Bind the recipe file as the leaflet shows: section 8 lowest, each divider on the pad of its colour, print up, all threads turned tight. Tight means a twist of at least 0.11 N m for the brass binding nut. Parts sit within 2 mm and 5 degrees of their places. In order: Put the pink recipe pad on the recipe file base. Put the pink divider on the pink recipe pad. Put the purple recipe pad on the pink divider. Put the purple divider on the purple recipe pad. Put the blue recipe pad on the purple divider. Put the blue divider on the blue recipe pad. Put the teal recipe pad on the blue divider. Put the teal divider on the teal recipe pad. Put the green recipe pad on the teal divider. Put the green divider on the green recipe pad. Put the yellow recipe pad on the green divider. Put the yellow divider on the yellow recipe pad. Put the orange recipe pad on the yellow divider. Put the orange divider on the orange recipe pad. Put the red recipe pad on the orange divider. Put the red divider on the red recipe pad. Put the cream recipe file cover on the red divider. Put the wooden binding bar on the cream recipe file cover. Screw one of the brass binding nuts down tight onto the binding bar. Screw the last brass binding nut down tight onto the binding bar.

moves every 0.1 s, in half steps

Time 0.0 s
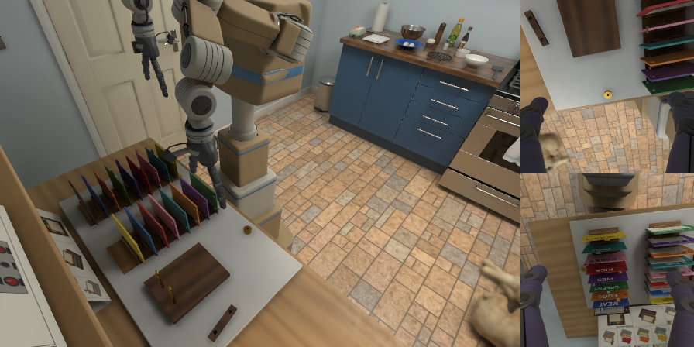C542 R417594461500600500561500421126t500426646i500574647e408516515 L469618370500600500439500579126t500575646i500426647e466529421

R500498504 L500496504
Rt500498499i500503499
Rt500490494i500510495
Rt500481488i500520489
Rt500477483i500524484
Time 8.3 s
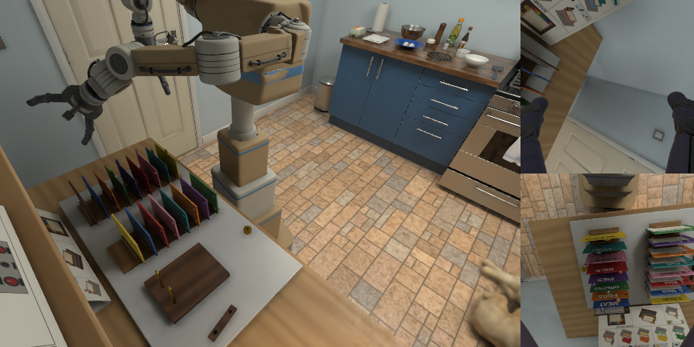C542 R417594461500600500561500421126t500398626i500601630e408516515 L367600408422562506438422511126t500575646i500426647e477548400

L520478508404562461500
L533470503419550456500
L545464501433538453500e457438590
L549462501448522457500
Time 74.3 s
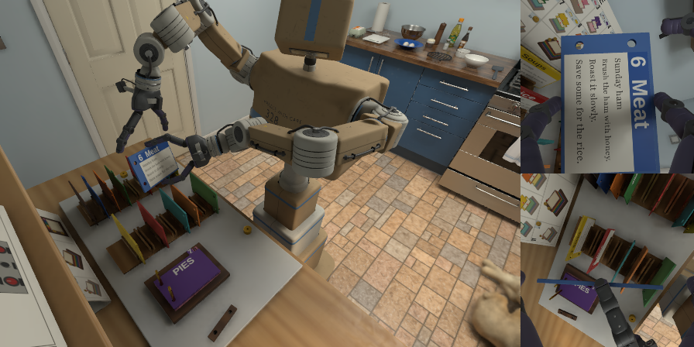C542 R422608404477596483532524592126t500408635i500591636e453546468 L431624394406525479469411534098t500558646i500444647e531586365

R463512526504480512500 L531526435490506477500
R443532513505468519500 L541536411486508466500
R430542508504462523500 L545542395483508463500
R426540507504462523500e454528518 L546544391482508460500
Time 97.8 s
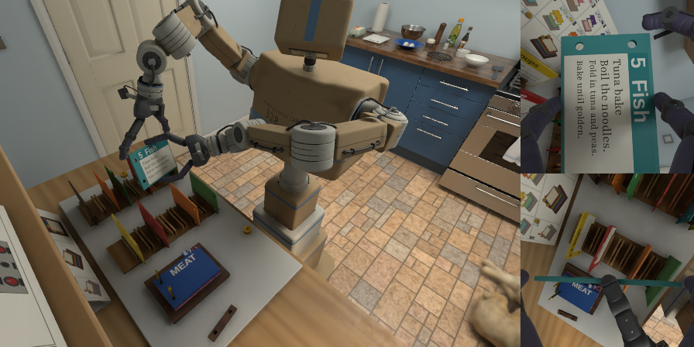C542 R424611401478596483533524591126t500411636i500589637e454547467 L430622397404520479474409532098t500558646i500444647e530583367

R495472535500498500500t500498499 L515510474496502490500
R494494547502490505500t500498499 L526520448491504479500
R490522556504476512500 L536530417487506469500
R487540559506464517500 L544538403485508464500
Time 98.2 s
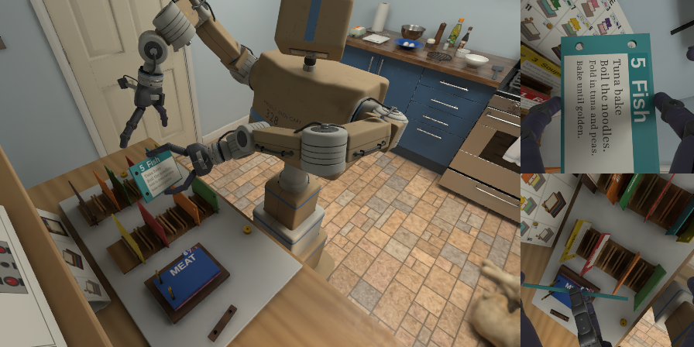C542 R422610410475595482524524594126t500408634i500591635e449543477 L435628386407532480463416539098t500558646i500444647e536581361

R481542563505460519500 L547542394484508461500
R479540563505460519500 L547544394482508458500
R478540564505460519500 L546546391480508453500e533474483
R476540564507460520500 L542546403478508452500
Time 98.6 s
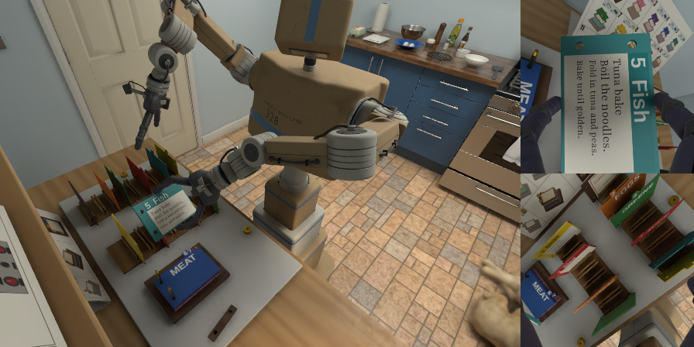C542 R416619423467591477491522597126t500408634i500591635e439545493 L445639363420557480442437552098t500558646i500444647e546576353

R475540566508460518500 L539544414477510450500
R475540566506460517500e457538569 L533544429476510447500
R475540566505460519500 L523540449477510445500
R475542566505460519500e461554575 L516536466478510448500
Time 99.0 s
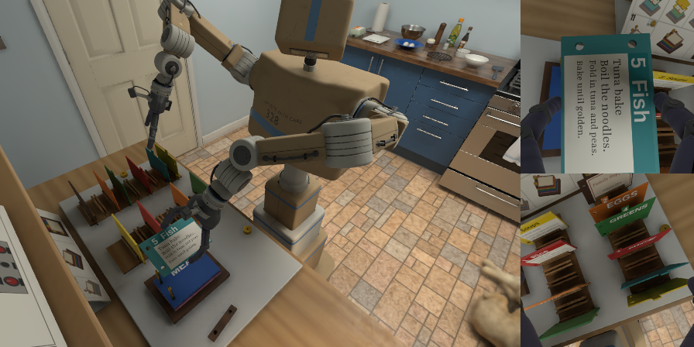C542 R410628436462587470460514591126t500408634i500591635e430552509 L452649347444579474429471565098t500558646i500444647e542573358

R476542564505460519500e464568574 L514530477478508452500
R478546558505462519500e465578574 L510528485483506463500
R482552551506468517500e472580569 L507526494489502478500
R487560542505474515500e478582554 L505526498
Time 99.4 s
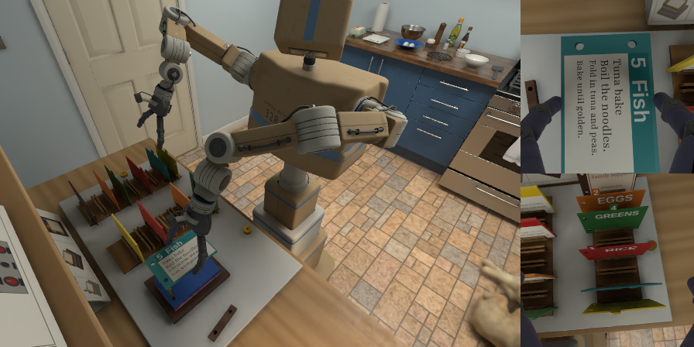C542 R405639448460583462436504576126t500408634i500591635e423567525 L454656343465588466428499570098t500558646i500444647e531576370

R492568529503482510500e483580541 L505522498499500497500e488528502
R496562516502490505500e486562523 L505518498e494526498
R501554509501494503500e490550509 L504516500
R503534503e494532504 L504510502
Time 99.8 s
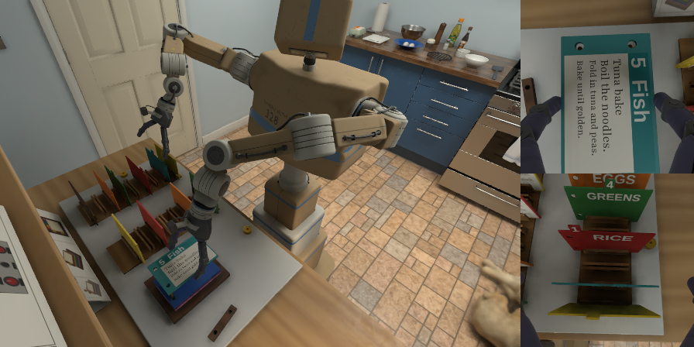C542 R403653452460582459428500570126t500408634i500591635e421581531 L454661343467588466428500570098t500558646i500444647e529580369

Re497514501
hold
hold
hold
